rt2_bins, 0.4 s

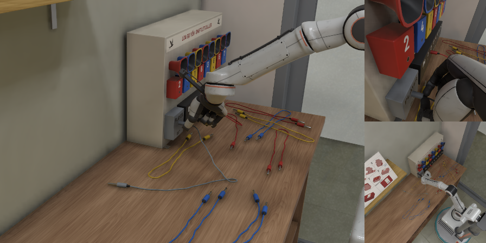R 764 -94 74, 50 3 -87, 5 -100 -1, 0, tips 23 54 155, 26 78 157, 9 64 90, -14 60 80, -31 59 73. Base. Camera 173 1243 684, 39 -84 -37, -90 -43 4

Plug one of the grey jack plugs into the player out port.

0 122 125 146 128 128 137 230 126 107 135 124 150 136 128 126 135 128 127 134 128 127 133 129 128 128
